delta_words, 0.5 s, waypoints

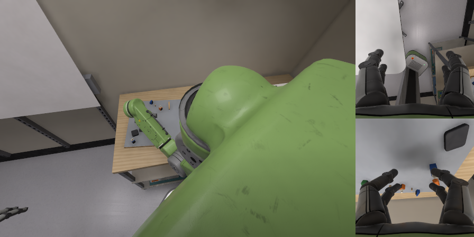R -188 690 471, 1 92 38, -100 1 0, 68, tips 19 -43 146, 18 42 147, -18 41 146, -18 -42 146. L -580 583 -71, 0 100 0, 5 0 100, 126, tips 18 74 147, 18 -74 147, -18 -74 147, -18 74 147. Base. Head -56 55. Camera 784, 0 82 57, 100 0 0

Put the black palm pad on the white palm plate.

R left 94 down 24 near 40 tipaway 5 ccw 21 tipleft 2 open 1t500500500i500500500m500499500r500501500 L right 0 B500500500
